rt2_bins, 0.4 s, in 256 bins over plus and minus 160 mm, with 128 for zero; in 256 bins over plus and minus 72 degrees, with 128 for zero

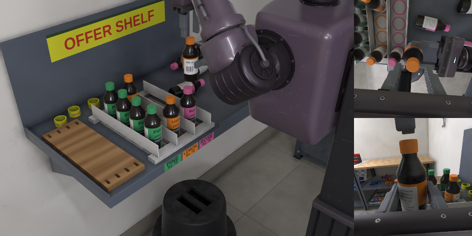R 473 -63 184, 0 100 -1, 100 0 0, 48. L 474 -61 286, 0 1 -100, 0 -100 -1, 42. Base. Camera -314 784 743, 59 -58 -56, -71 -70 -2

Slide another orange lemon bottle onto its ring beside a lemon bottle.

0 129 129 129 128 128 128 161 128 128 107 128 128 128 157 128 128 128
